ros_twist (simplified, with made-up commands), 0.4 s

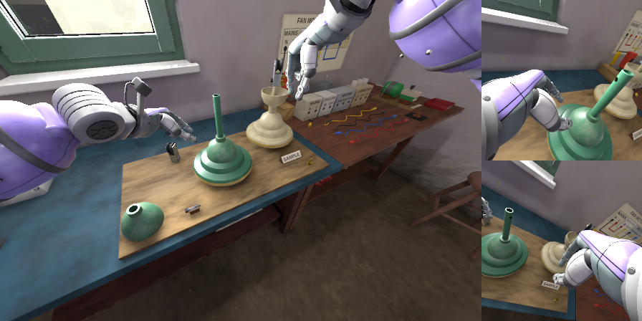R 536 -243 293, 0 0 -100, 100 0 0, 9, tips 15 30 124, 15 64 125, 6 44 74, -10 40 66. L 615 13 174, 8 -69 -72, -99 -14 3, 23, tips 15 -20 124, 15 -74 125, 7 -43 74, -10 -40 66. Base. Camera 202 -22 421, 72 -19 -67, -26 -97 0

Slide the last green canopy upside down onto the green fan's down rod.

right_twist: {linear: {x: 0.000, y: 0.000, z: 0.000}, angular: {x: 0.00, y: 0.00, z: 0.00}}
right_gripper: {position: 0.010}
right_thumb: {thumb_x: 0.000, thumb_y: 0.000, thumb_z: 0.000}
right_index: {index_x: 0.000, index_y: 0.000, index_z: 0.000}
right_middle: {middle_x: 0.000, middle_y: 0.000, middle_z: 0.000}
right_ring: {ring_x: 0.000, ring_y: 0.000, ring_z: 0.000}
left_twist: {linear: {x: -0.036, y: 0.197, z: -0.048}, angular: {x: -0.57, y: -0.06, z: -0.13}}
left_gripper: {position: 0.023}
left_thumb: {thumb_x: 0.000, thumb_y: 0.000, thumb_z: 0.000}
left_index: {index_x: 0.000, index_y: 0.000, index_z: 0.000}
left_middle: {middle_x: 0.000, middle_y: 0.000, middle_z: 0.000}
left_ring: {ring_x: 0.000, ring_y: 0.000, ring_z: 0.000}
cmd_vel: {linear: {x: 0.000, y: 0.000}, angular: {z: 0.000}}
